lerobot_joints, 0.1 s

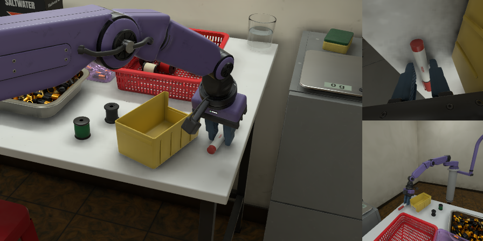R joints 0 -21 92 29 12 38 -21, 695 249 19, 29 25 -92, -57 82 4, 26. Camera 212 -437 567, 42 74 -53, 88 -47 3
{"j1.pos": -0.4, "j2.pos": -20.9, "j3.pos": 91.9, "j4.pos": 28.9, "j5.pos": 11.7, "j6.pos": 38.2, "j7.pos": -21.1, "grip.pos": 27}

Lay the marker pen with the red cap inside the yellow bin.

{"j1.pos": -0.4, "j2.pos": -21.0, "j3.pos": 91.9, "j4.pos": 29.0, "j5.pos": 11.6, "j6.pos": 38.2, "j7.pos": -21.0, "grip.pos": 0}
